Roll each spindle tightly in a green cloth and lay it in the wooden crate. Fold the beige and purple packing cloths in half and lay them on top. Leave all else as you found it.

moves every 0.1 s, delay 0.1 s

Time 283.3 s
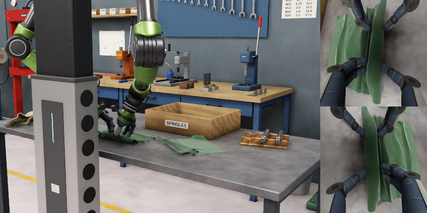C510 R461606675484586549557467575023t500481642i512521644m488521645e491511586 L442606691552586498443533425022t500518642i512479645m488479645e348511693

R502496501504500497500t500496503i500502502m500501501 L501497501504500497500t500505504i500498502m500498502
R501498500503500498500t500494504i500505503m500499501 L501498501503500498500i500492504
R501498501503500498500t500493503i500504502m500503502 L500498500503500498500t500507502i500495502m500497501
R500499500m500503501 L500499500m500497501
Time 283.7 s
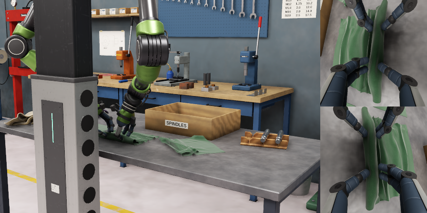C510 R462605675486584553556463574019t500482644i512519645m488519645e494510585 L442605691554584502444538426020t500518644i512481646m488481646e347510696

Rt500495501i500503501
hold
hold
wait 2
R501501501497500502500t500496500i500505500m500505500 L501501502496500503500t500505500i500495500m500495500
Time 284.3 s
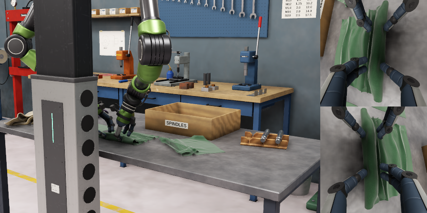C510 R462605675487583554555461574028t500477645i512522647m488522646e496510585 L442605691555583503444539427027t500523645i512478647m488478646e346510698

R502502503493500505500 L502501503493500505500
R503502504489500508500m500504500 L504502504489500508500
R503503504487500510500 L503503504488500509500t500501500
R503503504487500510500t500499500 L504503504487500510500
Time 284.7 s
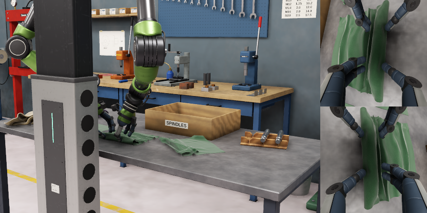C510 R462606676484586549557468576035t500473645i512526647m488526646e490511586 L442606691551586498443532425036t500527645i512474647m488474646e349511692

R502504504487500510500 L502504504487500510500
R502504504487500510500 L503504503487500510500
R502504503488500509500 L502504503488500509500
R502504502489500508500 L502504502490500508500
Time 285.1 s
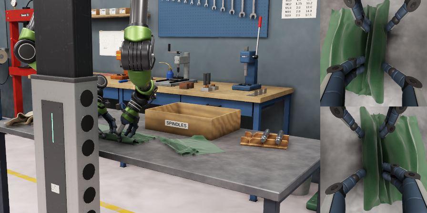C510 R463607676474590536560486579037t500472645i512527647m488527646e481515594 L443607692542590485440515421037t500528645i512473647m488473646e359515686

R501503501492500506500 L501503501492500506500
R500502500494500504500 L501502500495500504500
L500500500497500502500
hold
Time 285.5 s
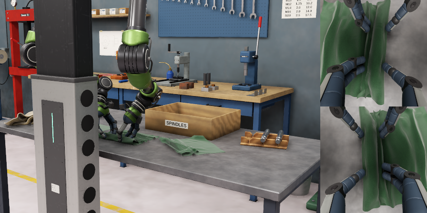C510 R463608677467590527560498580037t500472645i512527647m488526646e478518601 L443608693535591476440502420037t500528645i512473647m488473646e366518685

Rm500500501
L500500500
hold
R500501501499500501500t500505500i500495500m500495500 L501500501499500501500t500496500i500505500m500505500
R501501502496500503500 L502500502496500504500
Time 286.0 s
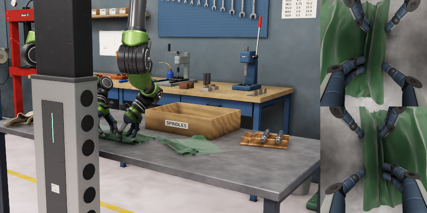C510 R463608677466591526560500580037t500472645i512527647m488527647e478518601 L443608692534591475440501420037t500528645i512473647m488473646e366518685

R503500503492500506500t500505500i500495500 L503499504492500506500t500496500i500505500
R504499504490500508500t500504500i500496500m500495500 L504498505490500508500t500499500i500501500m500501500
R504499505489500509500t500506498i500496499m500496499 L504499505489500508500t500489497i500509498m500508498
R504500505489500508500t500517494i500487496m500488497 L504499505490500508500t500477491i500518494m500517495
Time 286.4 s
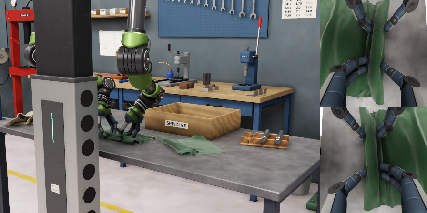C510 R464607677462590520560507580028t500477646i512521647m488523646e478520606 L444607693530590469440493420029t500524645i512478647m488477646e371520686

R503500504491500506500t500526488i500480492m500481493 L503499503492500506500t500474488i500520492m500519493
R502500502494500504500t500519492i500485495m500485495 L502499502495500504500t500483493i500513495m500514495
Rt500511496i500491497m500490497 Lt500491498i500506499m500509498
Rt500504499i500497499m500495499 Lt500499501i500501501m500504500
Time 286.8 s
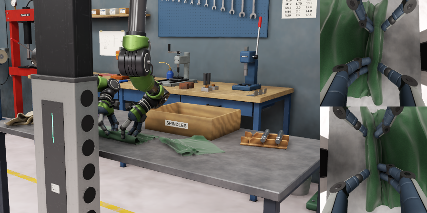C510 R465607679455589511559520578018t500483643i512516645m488520646e478522613 L445607695523589460441481422014t500515642i512486644m488481645e378522689

Rt500504500i500497500 Lt500501501i500499501m500502500
Rt500504500i500498500m500496500 Lt500499501m500503500
Rt500504499m500496499 Lt500498500i500501500m500504499
Rt500504499 L500501499t500499500i500500501m500503499
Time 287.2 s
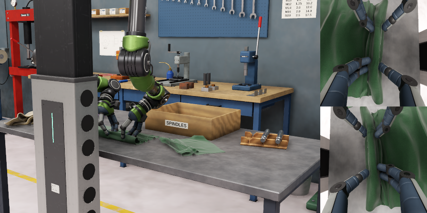C510 R465607679454588510559521578019t500482644i512516646m488520646e478522614 L445607695523589460441479422017t500518644i512485645m488481646e378522689

Rt500502500i500499500m500498500 Lt500500501i500499500m500502499
R501500502501500499500t500501500i500500501m500499500 L501499501m500502500
R503498504t500501500 L503498503i500499500m500501500
R504497506502500498500t500501500i500501500 L504497505502500499500t500499500
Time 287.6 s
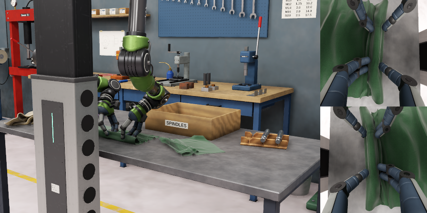C510 R465607679454588510559521578020t500481645i512517646m488520646e478522614 L445607695522589460441479422019t500519645i512484646m488481646e378522689

R505497506503500498500t500500501i500501500m500500501 L505497506503500498500t500500499i500499501
R504497506503500497500 L505496506503500497500
R504497505503500497500 L504497505503500497500
R504497506503500497500t500501499m500499499 L504497505503500497500t500502500i500497500m500499500
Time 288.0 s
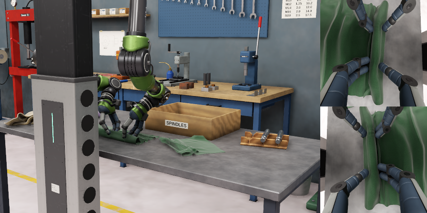C510 R466606681456589512559518579021t500480646i512517646m488520647e478522614 L446606696524589462441482421020t500519645i512483646m488481646e378522689

R505497506503500498500t500502499i500499500m500499499 L504498506504500498500t500502501
R505498507504500498500 L505497507504500498500
R506498507504500498500t500497500i500503500 L506498507503500498500
R505499507504500497500m500501500 L506498506503500497500
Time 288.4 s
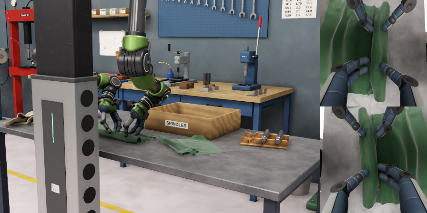C510 R468605683459590516560513579019t500481645i512517646m488519646e478522613 L448605699527590466440487421024t500522646i512480646m488480646e378522689

R505499507503500497500t500497500 L506499507503500497500
R505499506503500497500 L505499506504500497500t500499500
R505499506503500497500 L505499506
R505499506503500498500 L504499505503500498500
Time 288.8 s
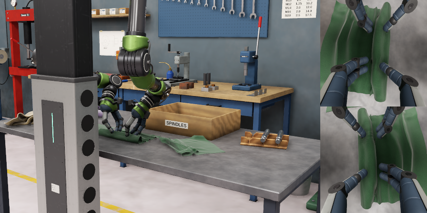C510 R470605685462590519560509580025t500477645i512520646m488520646e478522613 L450604701529590469440492420024t500522646i512480646m488480646e378522689

R504500505503500498500t500501500 L504500505503500498500
R503500504504500498500 L503500504504500497500
R502500502504500497500 L502500503504500497500t500499499
R501500501t500502500
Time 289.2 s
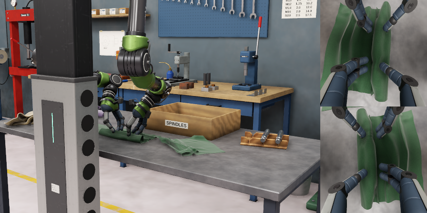C510 R471604687464590523560504580026t500477645i512520646m488520646e478522613 L451604703532591472440496420024t500522646i512480646m488480646e378522689

Lt500499499
Lt500499500
R500500500t500502500
hold
hold
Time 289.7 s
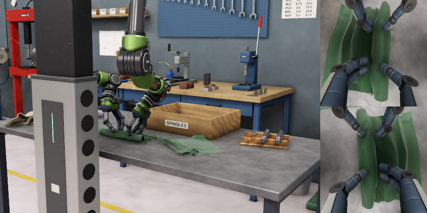C510 R471604687465591524560502580024t500479646i512520646m488520646e477522612 L451604703533591473440498420023t500521645i512480646m488480646e377522688

hold
R501498502 L501497501501500499500
R502495504501500499500 L502495503
R505494507503500498500 L504494505502500498500
R506495509504500497500 L505495508503500498500
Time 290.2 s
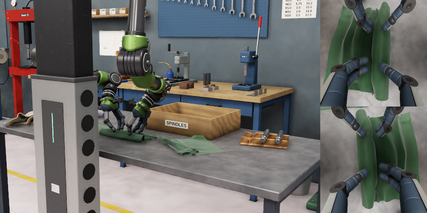C510 R472604688466591525560501580023t500480646i512520646m488520646e477522612 L452603704533591474440499420023t500521645i512480646m488480646e377522688

R508497510504500497500t500499500 L507497510504500497500t500501500
R509499512504500497500 L509499511504500497500
R509503512504500497500 L509503511504500497500
R508506510 L508506510504500497500
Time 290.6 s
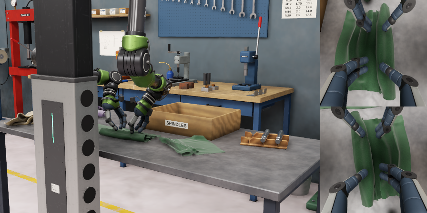C510 R474603692468590529560496580025t500478646i512520646m488520646e477522613 L454602707536590478440504420024t500521645i512480646m488480646e377522688

R505508507503500498500t500501500 L505507507
R503510504 L503507504
R500510501502501498500 L500505500501500499500
R499510498 L499503498
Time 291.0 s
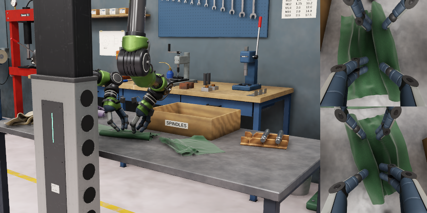C510 R476603694469590531560493580023t500480644i512520646m488520646e478522614 L456605709538590480440508421024t500521645i512480646m488480646e379522689

R497508497 L497501496
R496502495 L496500495
R495500494 L495500493
R494500493 L494500493
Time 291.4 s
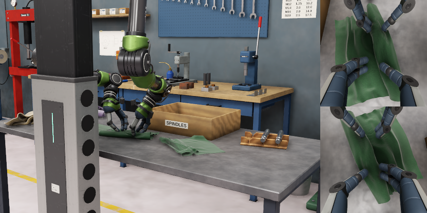C510 R476605693471590532560492579024t500479645i512520646m488521646e478522613 L455605708539590481440509421024t500521645i512480646m488480646e378522688

R494500492m500498500 L494500493
R494500493 L495500493
R495500493 L495500493
R495500494 L495500493
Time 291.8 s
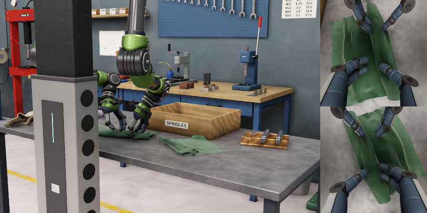C510 R474605691471590532560491579024t500479646i512520646m488521647e477521611 L454605706539590481440509421023t500521645i512480646m488480646e376521687

R495500493m500498500 L495500494t500500501
R495500493 L495500493
R495500493m500497500 L495500493
R495500493 L495500493
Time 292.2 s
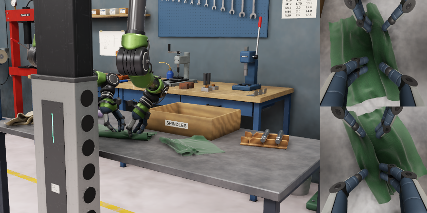C510 R472605689471590532560491579024t500479646i512520646m488521647e477521609 L452605704539590481440509421023t500520646i512480646m488480646e374521687

R495500494 L495500494t500501500
R495500494 L495500494t500502500
R496500495 L496500494
R496500495 L496500495
